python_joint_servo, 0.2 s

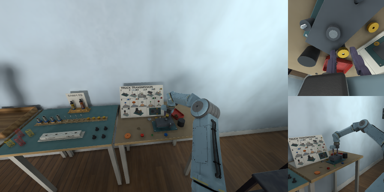R joints 30 59 40 68 -59 78 -152, 694 -123 876, 0 0 -100, 63 78 0, 33. Torso joints 476. Camera 30 174 1488, 86 -10 -51, -11 -99 0
arm.servo_j([0.519, 1.026, 0.700, 1.179, -1.031, 1.359, -2.655])
arm.gripper.move(0.033)
torso.move(0.476)

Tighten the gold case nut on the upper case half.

arm.servo_j([0.530, 1.049, 0.744, 1.158, -1.084, 1.389, -2.859])
arm.gripper.move(0.000)
torso.move(0.477)
